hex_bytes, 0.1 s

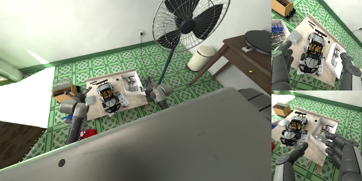R 67 661 426, -53 62 58, 70 -6 71, 44, tips 0 -32 144, 23 30 146, 0 30 146, -23 30 146. L -421 668 338, -14 70 70, 67 -45 59, 126, tips 0 73 145, 23 -71 147, 0 -71 147, -23 -71 147. Base. Camera 1060, 0 87 49, 100 0 0

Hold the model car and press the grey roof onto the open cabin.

89A75982C8017DD802A328008008008008008008008008008008008008A180D81D8CE7E7794008800800800800800800800800800800800800800800800
